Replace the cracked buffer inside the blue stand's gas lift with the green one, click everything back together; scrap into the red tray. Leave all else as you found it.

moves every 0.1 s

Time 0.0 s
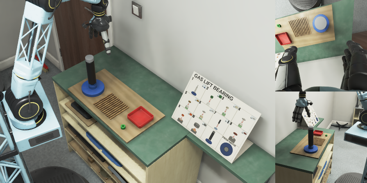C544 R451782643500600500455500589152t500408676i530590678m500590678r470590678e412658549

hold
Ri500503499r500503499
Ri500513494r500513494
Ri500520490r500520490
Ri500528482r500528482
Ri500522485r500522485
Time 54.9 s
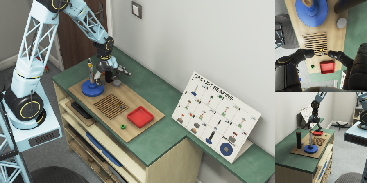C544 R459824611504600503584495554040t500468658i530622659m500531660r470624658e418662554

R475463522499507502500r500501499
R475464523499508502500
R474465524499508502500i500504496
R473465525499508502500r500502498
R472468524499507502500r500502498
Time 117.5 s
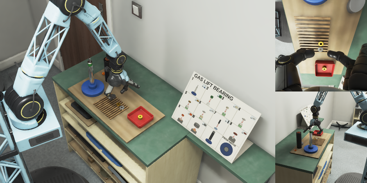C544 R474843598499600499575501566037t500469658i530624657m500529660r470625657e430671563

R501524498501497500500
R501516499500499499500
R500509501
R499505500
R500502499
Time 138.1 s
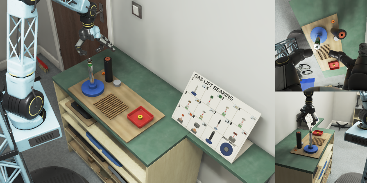C544 R438793636500600500592500538051t500461663i530622660m500536664r470621660e392655554

R528500525500487500500t500492510r500505496e514511525
R534509530500484500500t500498504r500502498
R533518531500483500500t500499501i500501499
R531523527500484500500t500500499
R522523519500488500500t500500499
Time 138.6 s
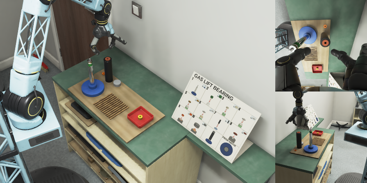C544 R454801651499600499578501563064t500455670i530624657m500542671r470624657e404664570

R514521511501492500500t500503498
R506516505501496499500t500502498
R503511502t500501499
R501507501
R500504500501500500500
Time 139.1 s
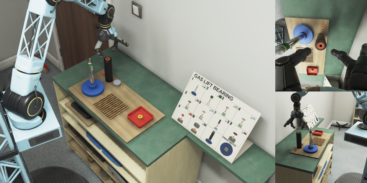C544 R457808654500600499574500567062t500457669i530625657m500542671r470625657e409668576

R500502500
hold
hold
hold
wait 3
R500516499t500503495m500496495
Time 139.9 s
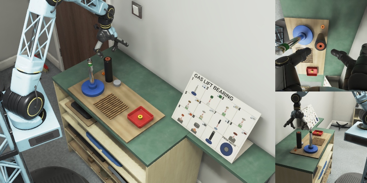C544 R457808654500600500574500567062t500457669i530625657m500542671r470625657e409668576

R500531499t500504492m500495492
R501535500t500504493m500495493
R501528500t500502495m500496493
R500521499t500501497m500496496
R500517499t500500501m500496497
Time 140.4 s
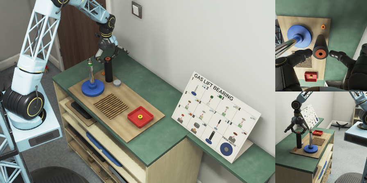C544 R457823654500600500574500567049t500462660i530625657m500534661r470625657e414674583

R500512500t500496507m500496499
R500507500m500495500
Rm500495500
Rt500502499m500498499
Rt500508494i500496503m500496498r500496503
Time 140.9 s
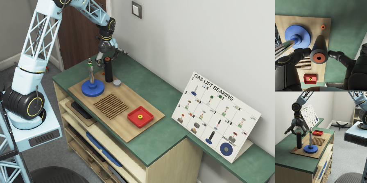C544 R457827654500600500574500567048t500458666i530625657m500529660r470625657e415675585

Rt500510492i500493506m500493496r500493506
Rt500509494i500493506m500491496r500493506
Rt500507495i500492506m500489496r500492506
Ri500492506r500492506
Ri500492506r500492506
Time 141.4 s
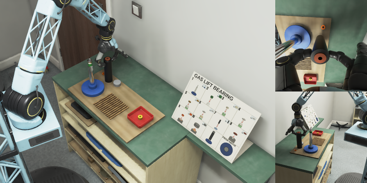C544 R457827654500600500574500567044t500462660i530614665m500530659r470614665e415676585

Ri500492505r500492505
Rt500506498i500492505r500492505
Ri500492505r500492505
Ri500492505r500492505
R500498500
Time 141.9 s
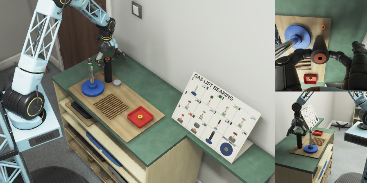C544 R457827654500600500574500567044t500461660i530603673m500529659r470603673e415676585

R500497500
hold
Rm500489495
hold
hold
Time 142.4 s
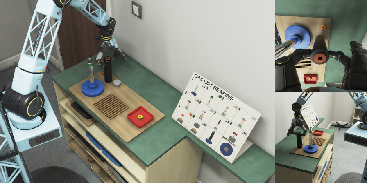C544 R457827654500600500574500567044t500461661i530599675m500529659r470599675e414675585

R500495499t500508498m500487494
R500492499
R500493500t500509498
R500495500m500487494
R500489500
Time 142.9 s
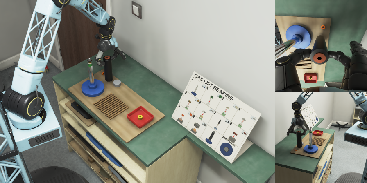C544 R457825654500600500574500567044t500461661i530599675m500528659r470599675e414674584

R500480499
R499466499
R498454499
R497446498
R496446496
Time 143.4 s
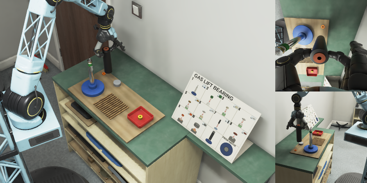C544 R456806653500600501574500567044t500461661i530599675m500528658r470599675e408667574

R495447495
R493447494499500501500
R490447491
R487449488
R484451485
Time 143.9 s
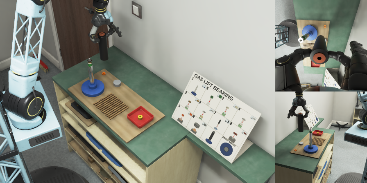C544 R452778649500600500574500567044t500461661i530599675m500528658r470599675e399658559

R480454482
R474461477
R470471474499500501500
R471486475
R477500479
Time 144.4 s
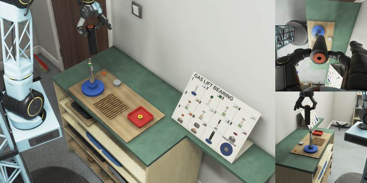C544 R438760637500600500574500567044t500461661i530599675m500528658r470599675e387651541

R485511487
R492515493
R497514498
R499511499
R500507499
